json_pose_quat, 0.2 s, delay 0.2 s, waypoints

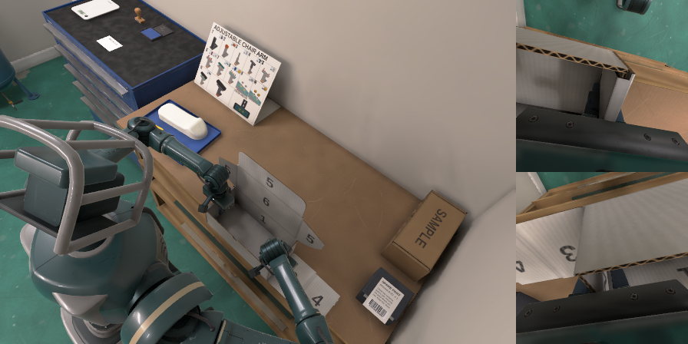R 416 -235 835, 34 1 -94, -2 100 0, 24. L 397 54 827, 1 0 -100, -1 100 0, 9. Base. Camera 43 -411 1845, 46 38 -80, 70 -71 5
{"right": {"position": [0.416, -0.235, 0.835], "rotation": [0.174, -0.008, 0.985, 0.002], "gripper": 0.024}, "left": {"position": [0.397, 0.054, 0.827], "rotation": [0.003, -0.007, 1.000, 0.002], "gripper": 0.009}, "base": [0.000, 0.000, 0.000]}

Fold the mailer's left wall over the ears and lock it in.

{"right": {"position": [0.395, -0.242, 0.895], "rotation": [0.124, -0.009, 0.992, 0.002], "gripper": 0.027}, "left": {"position": [0.396, 0.051, 0.826], "rotation": [0.001, -0.010, 1.000, 0.003], "gripper": 0.000}}
